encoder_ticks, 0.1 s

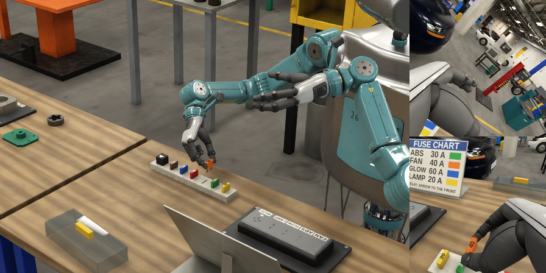R joints 4 47 11 102 89 -72 0, 423 -324 96, -15 62 -77, 97 24 0, 12, tips 15 27 124, 15 64 125, 7 44 68. L joints 74 12 -53 131 11 -96 146, 475 -43 442, 51 -85 -10, -84 -52 15, 96, tips 15 12 123, 21 -106 124, 4 -106 125. Torso joints 338. Base. Camera 1403 937 1035, -54 -70 -47, -79 61 0
2097,2581,2176,3207,3066,1225,2048,12,15,27,124,15,64,125,7,44,68,2886,2189,1445,3533,2168,957,3706,96,15,12,123,21,-106,124,4,-106,125,338,0,0,2048

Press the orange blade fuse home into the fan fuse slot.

2111,2561,2120,3311,2997,1256,2168,0,19,61,111,21,33,112,6,44,67,2886,2188,1445,3533,2168,957,3706,96,15,12,123,21,-106,124,4,-106,125,338,0,0,2048
